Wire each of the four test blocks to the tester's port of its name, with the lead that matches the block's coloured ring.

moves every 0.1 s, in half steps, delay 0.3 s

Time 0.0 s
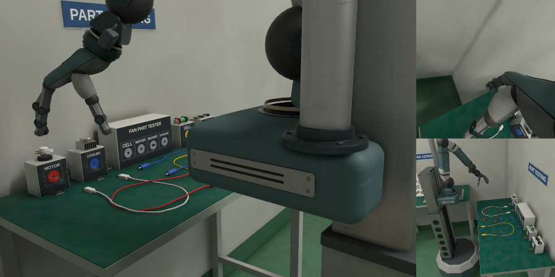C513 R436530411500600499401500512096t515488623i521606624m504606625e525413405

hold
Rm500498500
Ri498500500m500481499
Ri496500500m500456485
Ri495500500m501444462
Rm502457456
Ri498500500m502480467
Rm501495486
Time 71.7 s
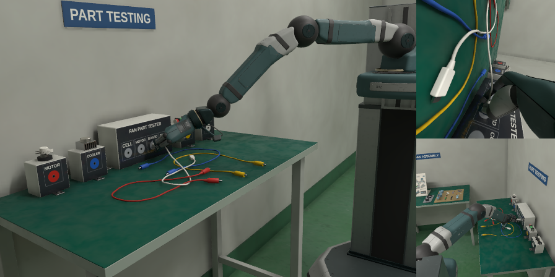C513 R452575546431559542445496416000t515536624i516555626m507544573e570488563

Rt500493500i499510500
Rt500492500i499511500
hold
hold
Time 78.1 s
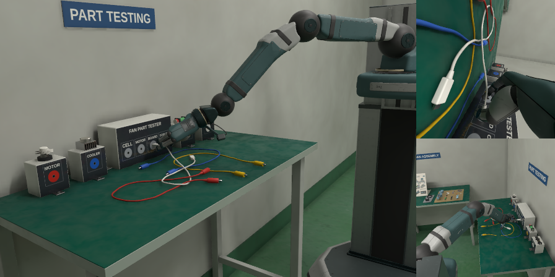C513 R456574544430559541446495416015t515526624i515567625m507544574e571484562

R503482497
R507464496
R515448490500498500500
R521444484501496499500
R521452484
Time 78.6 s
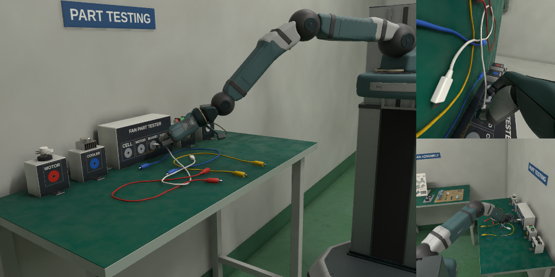C513 R456572544430559541447495416015t515526624i515567625m507544574e572480562

R517466489500498500500
R508482494
hold
hold
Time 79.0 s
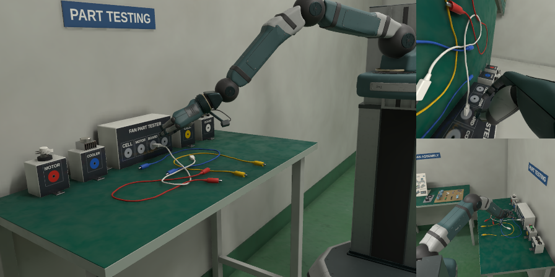C513 R460561541430559540448496414015t515526624i515567625m507544574e575469561

R496486510490506502500
R492470523477514503500
R488452535463522506500
R485440544453528507500
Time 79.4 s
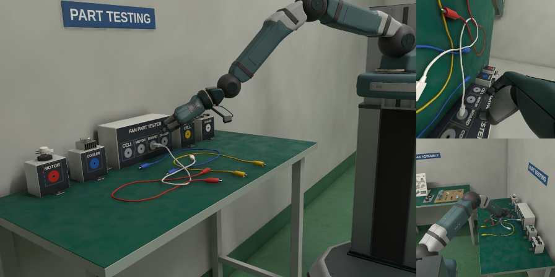C513 R461559541430559539448495415015t515526624i515567625m507544574e576468561

R486438545451526508500
R488444544456524507500
R489456534466518509500
R495472526477512506500
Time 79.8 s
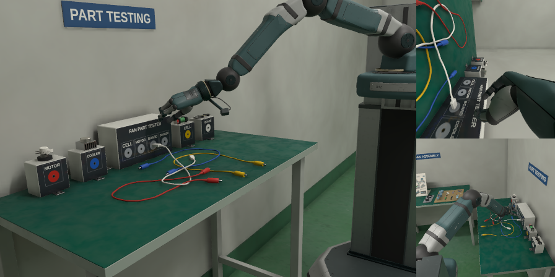C513 R458548548433567532435469430015t515526624i515567625m507544574e577462566

R497484514489506503500
R499494504496502501500
hold
hold
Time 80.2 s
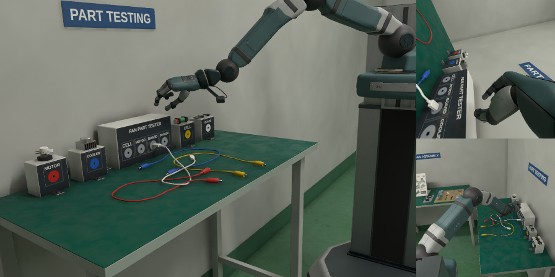C513 R457540554433571524430452447015t515526624i515567625m507544574e578459569

hold
B499500507
B496500518
B493500531
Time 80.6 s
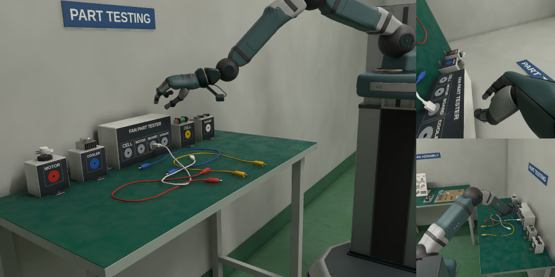C513 R456540555433571524430451448015t515526624i515567625m507544574e578459569

R503500500 B491500543
R501500499 B489499554
R500500497 B487499562
B486499568
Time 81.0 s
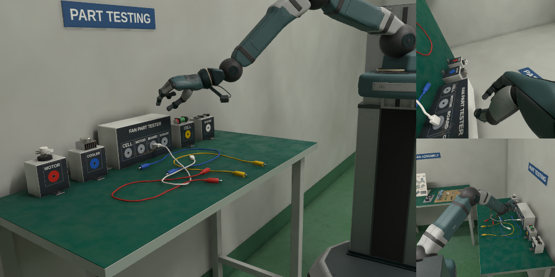C513 R462540539431571518435451442015t515526624i515567625m507544574e582459564

B485499572
R501500499 B484499575
B484499575
R500498500500500500500 B485499573
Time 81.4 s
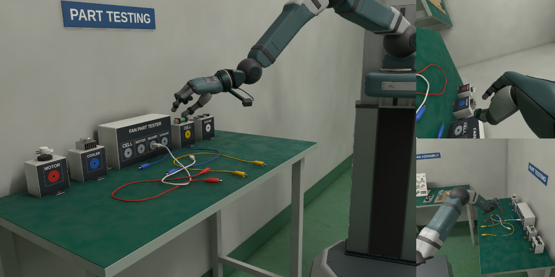C513 R480540505429571503448451430015t515526624i515567625m507544574e592459554

B486499569
B487499562
B489499554
B491499544
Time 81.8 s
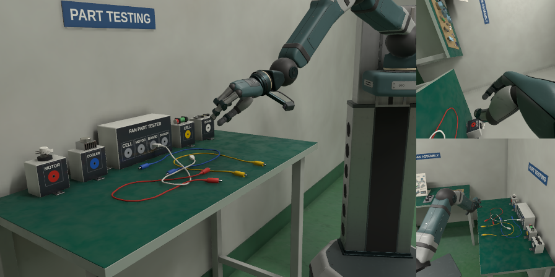C513 R507540472430571487465451420015t515526624i515567625m507544574e605459545

R500502500 B493499533
R499502501 B496500520
R499500501 B498500509
R497500500 B491500507
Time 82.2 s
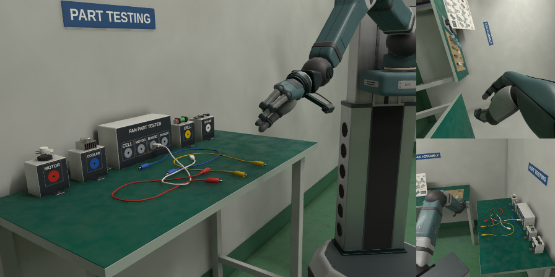C513 R527540455433571478476451416015t515526624i515567625m507544574e615459541

B477499514
B462499524
R503494506 B452498530
B446498534
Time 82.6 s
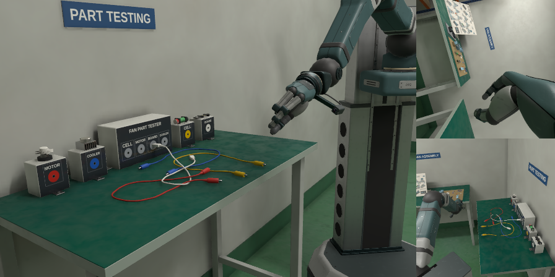C513 R532541454434571476479451415015t515526624i515567625m507544574e617459544

B445498535
R500500500 B449498532
B459499526
B472499517
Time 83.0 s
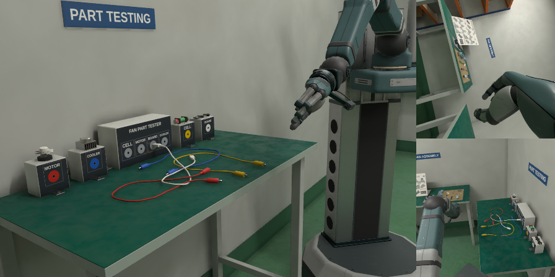C513 R547540464436571469488451414015t515526624i515567625m507544574e621459561

R497502497 B488500507
R499502499 B498500495
B501500481
B501500467
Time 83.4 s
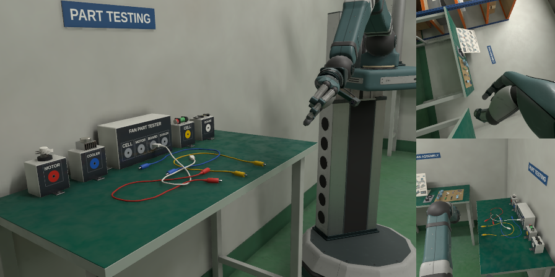C513 R553540471438571465493451413015t515526624i515567625m507544574e623459572

R496498504 B500500454
R497500500500500500500 B500500443
R499500501 B500500434
B500500430
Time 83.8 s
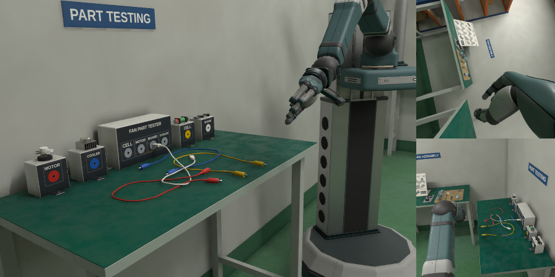C513 R537540482435571471485451414015t515526624i515567625m507544574e615459576

B500500429
R500500500 B500500432
B500500437
R500500500 B499500447
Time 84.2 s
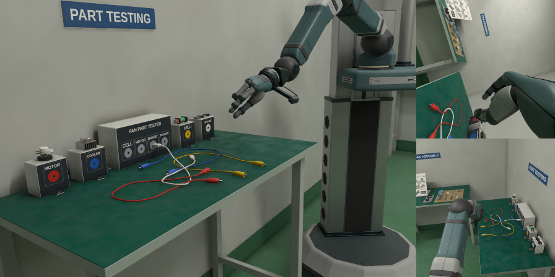C513 R504540512431571486467451419015t515526624i515567625m507544574e601459587

B499500458
R501498499 B500500471
R501500499 B500500486
R501500496
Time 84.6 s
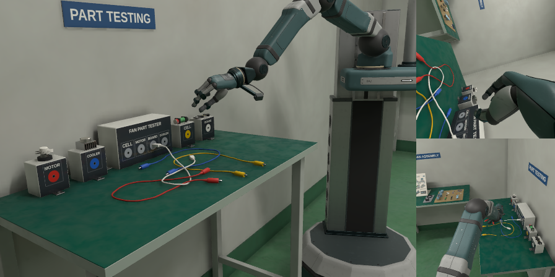C513 R484540540429571497454451426015t515526624i515567625m507544574e592459598

hold
hold
hold
R500512503494504489500t500498500i500502500
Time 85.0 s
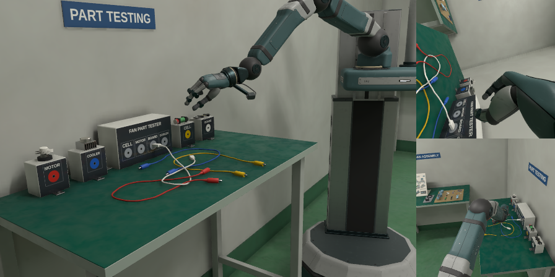C513 R481540544429571499452451427015t515526624i515567625m507544574e590459600

R500524506487508476500
R500540508478516462500i500502500
R499552510474522452500
R497556511474526449500
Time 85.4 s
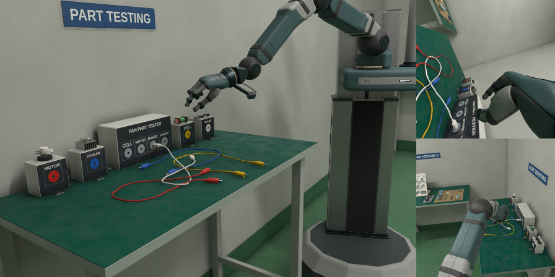C513 R481543544436576498446452431017t515525624i515569625m507544574e590460600

R499556513474530449500
R499556513476532451500
R499556513477534452500
R500554511481534456500
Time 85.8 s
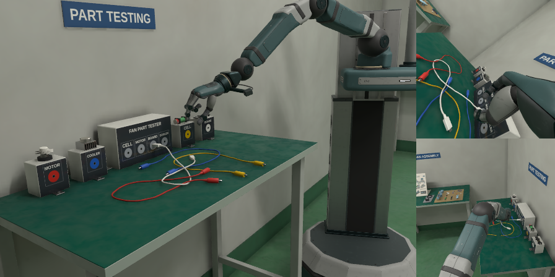C513 R482556546467594490419466452018t515524624i515570625m507544574e587466600

R499548510484532462500
R499536507488526472500
R500526506491518480500
R500516506494512489500
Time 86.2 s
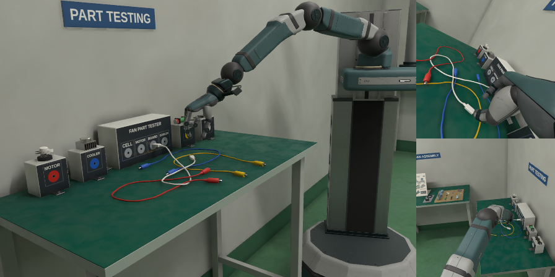C513 R483568548496598480403492479018t515524624i515570625m507544574e583476600

R500508503497506494500
R499502501
hold
hold
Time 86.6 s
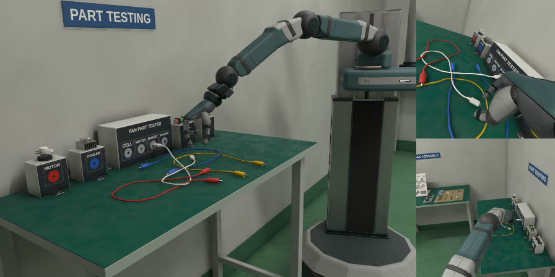C513 R483572549504597476401501489018t515524624i515570625m507544574e582481600

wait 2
R493510493503496500500t500504500i500496500
R483520483503494500500t501508499i501492499m500500499
R479526479504494501500t500503500i500497500m499500500
R481526482504494501500t500510498i501490498m500500499
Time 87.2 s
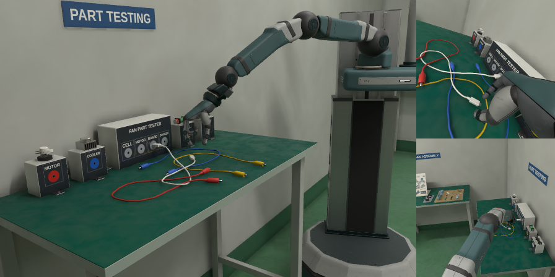C513 R483572549504597476401501489018t515524624i515570625m507544574e581483600

R491526483503494500500t499498500i499501500m500500501
R500528486t500508498i501491497m500500499
R501524493t500495501i499505501m500500501
R500516497
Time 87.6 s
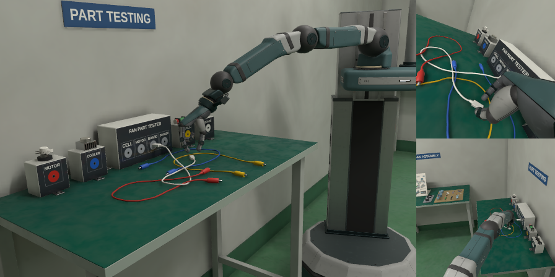C513 R479578545505598480401502484006t515532623i516562624m506544573e580499599

Ri499507502
R500504500t500497501
Ri500504501
Ri499505501
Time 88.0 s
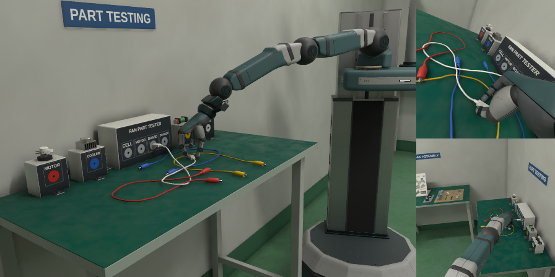C513 R479582543505598480401501483009t515530624i516562624m506544574e581504599

Rt500504501i500498501
hold
Rt500505500i500496500
Rt500508499i501493499
hold
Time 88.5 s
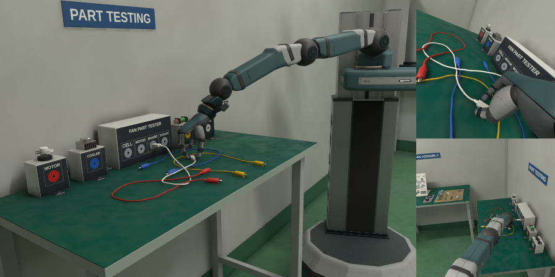C513 R479581543505598480401501483009t515529625i515563626m506544574e581505599

Ri500495500
Rt500504499i500499500
Rt500508498i501495498m500500498
Rt500509497i501495497m500500497
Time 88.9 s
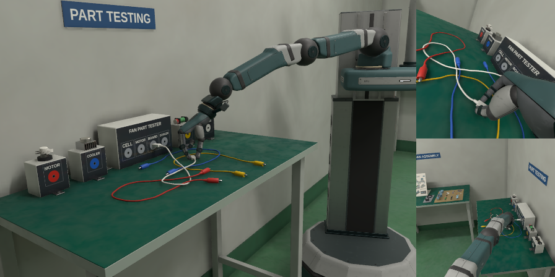C513 R479581543505598480401502483004t516532625i516559626m506544574e581505599

Rt500510498i501493498
Rm500500497
Rt500509498m500500497
Rm500500497
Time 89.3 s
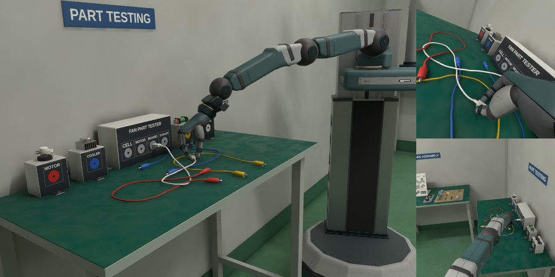C513 R479581543505598480401502483003t516533625i516558625m506544572e581505599

R500506500501498501500m500500497
R499506499509490503500
R500506497516480504500m500500497
R503504497517476506500e508570500
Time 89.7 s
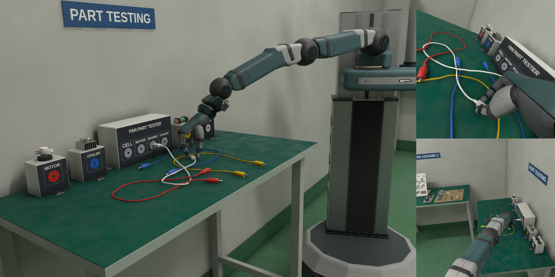C513 R480581543505598480402501482003t516533625i516558626m507544569e581504598

R503504500514478506500
R503504500509488503500m500500498e504504499
hold
R501504501
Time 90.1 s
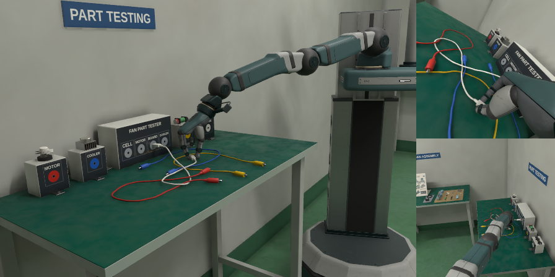C513 R480581543503600492405501468003t516534625i516558626m507544566e583515599

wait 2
Rt501510497i502490497
Rt501518494i503482493m500500501
Rt503527489i505474488
Rm500501499
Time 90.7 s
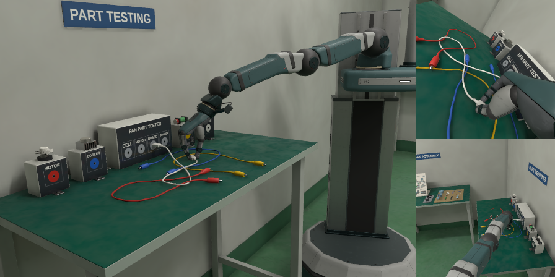C513 R480581543503600493406501466003t515534625i516558626m507544564e582514598

Ri505474488
hold
R501500501m500500499e499488499
R501482501501498501500e491438494
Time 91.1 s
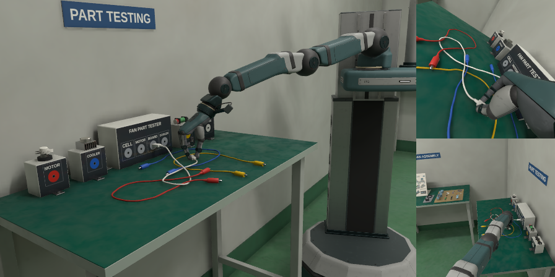C513 R480581543503600493406501466001t516535625i516558626m507545564e582514598

R501460504t502523491i504476489m500500499
R507448518506492506500t502520492i504479491
R514450534509486511500t501513496i502486495m500500499
R520450542511484514500
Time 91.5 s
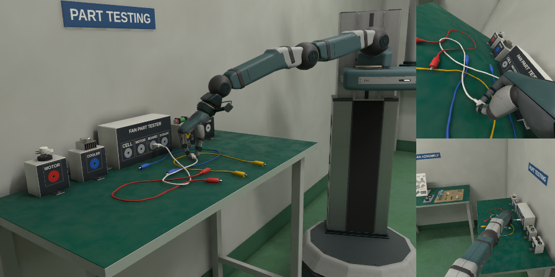C513 R480577543503600493406500465001t516535625i516558626m507545563e581502598

R530454558517478520500t501513496i502487495
R537458573524470524500t501514496i502485495
R542472586529468528500t502517494i503483493
R545488592533468529500t502520493i503481492
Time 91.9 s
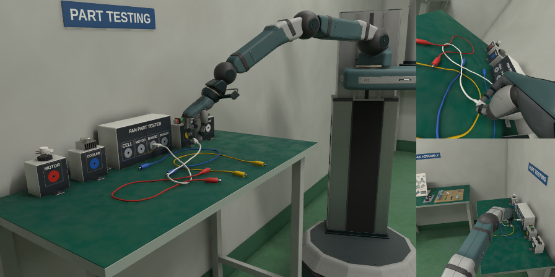C513 R483567553491600502412493453002t515534625i516558626m507545562e583474601

R545500594534468531500t503522492i504478491
R545506594536470529500t503525490i505476489
R543514593538474529500t503527489i505474488
R540522593538476529500
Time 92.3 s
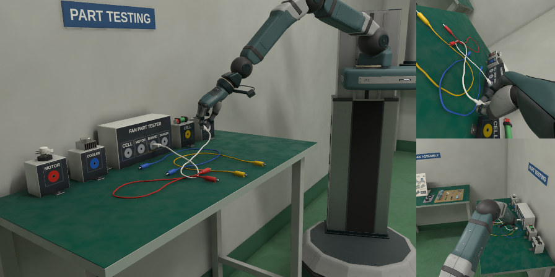C513 R492562573465592519429487431002t515534625i516557625m507545562e588456609

R535530585536480527500
R529538573531484522500
R522538558526488517500t502524490i504476489
R516528541518492513500t502517494i503483493
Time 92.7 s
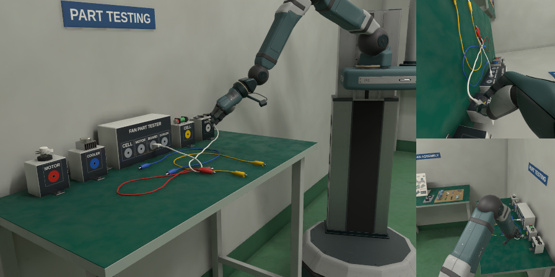C513 R500566593442574533445494416002t516535625i516557626m507545562e589451614

R510518527513496507500t501513496i502487495
R504510516
R501504507503500500500
R500502503501500501500t501513496
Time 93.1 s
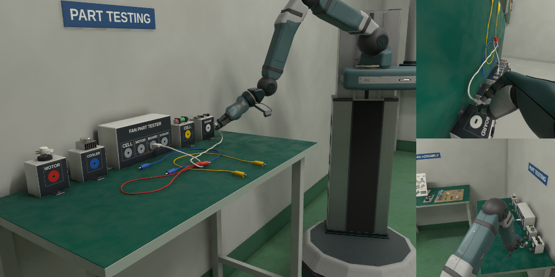C513 R503572602432562539451502413002t516535625i517558626m507545562e586455617

hold
hold
hold
hold
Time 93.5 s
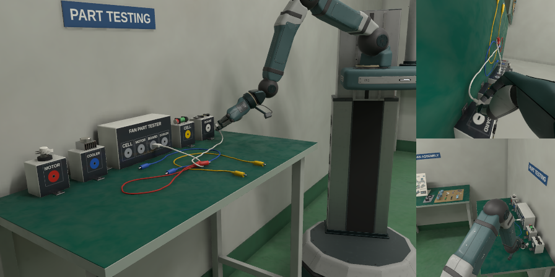C513 R503572603432561540451503413002t516534625i517558626m507545562e585455617

hold
R501500501
hold
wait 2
R517496489500498500500
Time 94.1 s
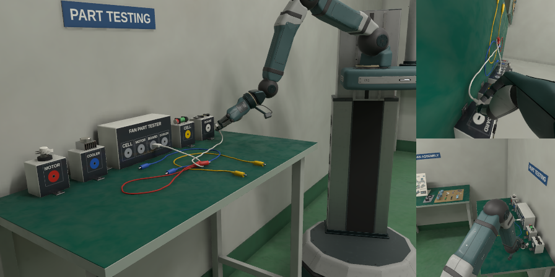C513 R503572603432561540451503413002t516534625i517558626m507545562e585455617

R531494477497496497500
R535494473482508487500
R531496477466522475500
R522500483462528471500t501514496i502485495
